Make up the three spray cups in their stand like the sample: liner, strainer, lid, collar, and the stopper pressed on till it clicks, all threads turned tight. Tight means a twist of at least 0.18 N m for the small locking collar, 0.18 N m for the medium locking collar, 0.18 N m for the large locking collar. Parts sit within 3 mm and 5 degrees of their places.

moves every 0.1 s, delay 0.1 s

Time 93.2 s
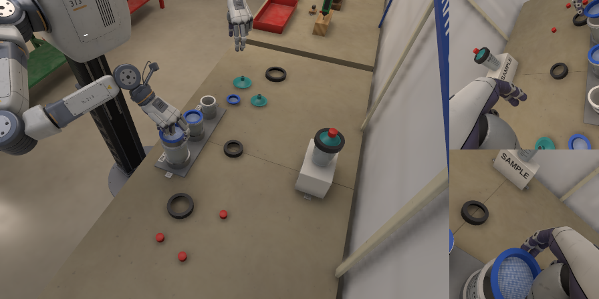C551 R455666403500600500592500461084t515495625i524594625m506594625r490541561l479540555e363628367 L507634487500600500471500596088t515505624i524402626m506402625r490460566l478461559e478595589

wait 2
R500500500
hold
R501502501497500500500
R501504501495500501500
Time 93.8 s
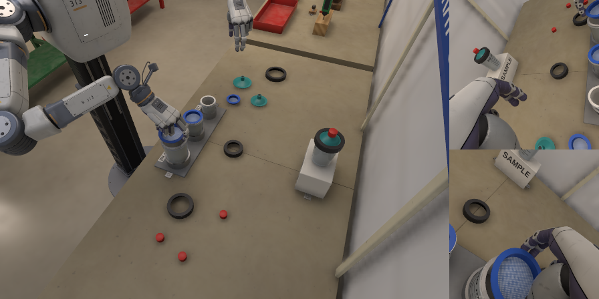C551 R455667403500600500592500461084t515495625i524594625m506594625r490541561l479540555e363628367 L507634487500600500471500596088t515505624i524402626m506402625r490460566l478461559e478595589

R501505501
R501505500498500500500
R500506500
R500506500
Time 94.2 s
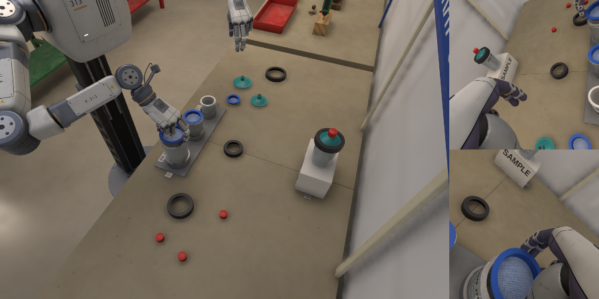C551 R455669404499600495592499461084t515495625i524594625m506594625r490541561l479540555e364629367 L507634487500600500471500596088t515505624i524402626m506402625r490460566l478461559e478595589

R500506500
R500506500
R500506500
R500506500
